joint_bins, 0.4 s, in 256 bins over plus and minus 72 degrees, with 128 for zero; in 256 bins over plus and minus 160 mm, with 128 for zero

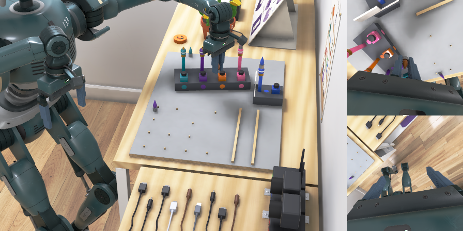R joints 128 50 -101 114 -60 97 -116, 368 -194 1089, 0 0 -100, 0 -100 0, 110. L joints 88 78 -85 98 -90 94 14, 422 445 926, -1 0 -100, -11 -99 0, 15. Torso joints 343. Base. Camera 1330 -985 1967, -49 64 -59, 80 60 -1

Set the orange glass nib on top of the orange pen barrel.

128 128 128 128 128 128 128 255 132 140 134 125 130 138 144 27 128 128 128 128
